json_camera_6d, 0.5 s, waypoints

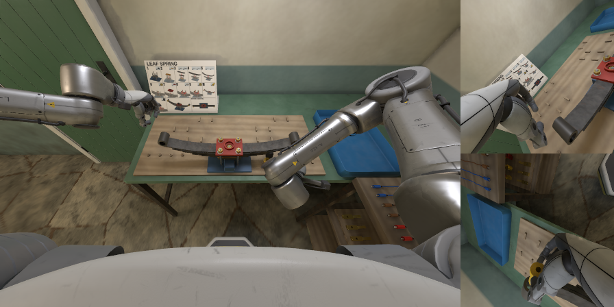R 277 7 609, 33 -81 49, 24 58 78, 16, tips 16 29 122, 18 72 123, 7 49 68, -11 47 60. L -300 -130 594, 0 57 82, -34 77 -54, 11, tips 16 -31 122, 18 -71 123, 7 -47 80, -11 -43 71. Base. Head 0 55. Camera 692, 0 -57 -82
{"right": {"position": [0.277, 0.007, 0.609], "rotation": [0.912, 0.143, -0.384, 0.239, 0.576, 0.782], "gripper": 0.016, "thumb": [0.016, 0.029, 0.122], "index": [0.018, 0.072, 0.123], "middle": [0.007, 0.049, 0.068], "ring": [-0.011, 0.047, 0.060]}, "left": {"position": [-0.300, -0.130, 0.594], "rotation": [0.941, 0.281, -0.191, -0.339, 0.773, -0.535], "gripper": 0.011, "thumb": [0.016, -0.031, 0.122], "index": [0.018, -0.071, 0.123], "middle": [0.007, -0.047, 0.080], "ring": [-0.011, -0.043, 0.071]}, "base": [0.000, 0.000, 0.000], "head": [-0.001, 0.959]}

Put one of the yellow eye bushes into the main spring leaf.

{"right": {"position": [0.278, -0.007, 0.616], "rotation": [0.909, 0.153, -0.387, 0.239, 0.569, 0.787], "gripper": 0.000, "thumb": [0.017, 0.045, 0.117], "index": [0.021, 0.055, 0.116], "middle": [0.007, 0.049, 0.068], "ring": [-0.011, 0.046, 0.061]}, "left": {"position": [-0.300, -0.129, 0.593], "rotation": [0.941, 0.281, -0.191, -0.339, 0.773, -0.535], "gripper": 0.012, "thumb": [0.016, -0.031, 0.122], "index": [0.018, -0.070, 0.124], "middle": [0.007, -0.047, 0.079], "ring": [-0.011, -0.043, 0.071]}, "base": [0.000, 0.000, 0.000], "head": [-0.002, 0.959]}
